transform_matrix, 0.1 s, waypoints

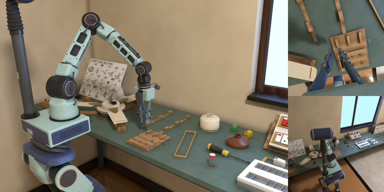R 381 -210 90, 2 1 -100, -1 -100 -1, 20. Base. Camera -651 -1167 689, 69 65 -31, 67 -74 -3
matrix: 1.000 -0.013 0.022 0.381 -0.013 -1.000 0.014 -0.210 0.022 -0.015 -1.000 0.090; gripper: 0.020
base: 0.000 0.000 0.000

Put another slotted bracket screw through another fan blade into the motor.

matrix: 1.000 -0.002 -0.002 0.350 -0.002 -1.000 -0.002 -0.265 -0.002 0.002 -1.000 0.080
